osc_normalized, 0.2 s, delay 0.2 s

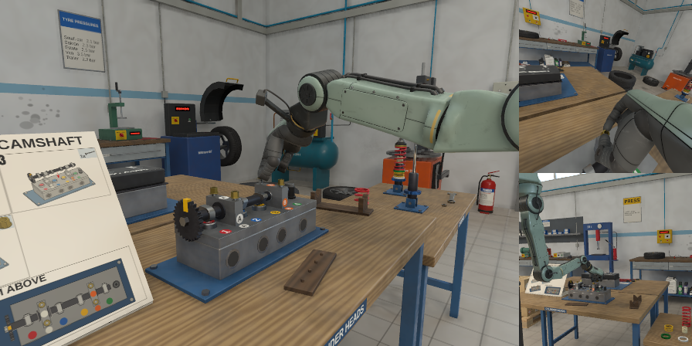R 654 80 994, 29 32 -90, 84 -54 8, 1, tips 23 40 128, 24 68 131, 8 54 75, -13 52 67. Camera 11 483 1138, 84 -52 -17, -53 -85 -1

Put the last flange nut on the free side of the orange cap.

[0.000, 0.000, -0.020, 0.000, 0.000, 0.000, 1.00, 0.000, 0.000, 0.000, 0.000, 0.000, 0.000, 0.000, 0.000, 0.000, 0.000, 0.000, 0.000]
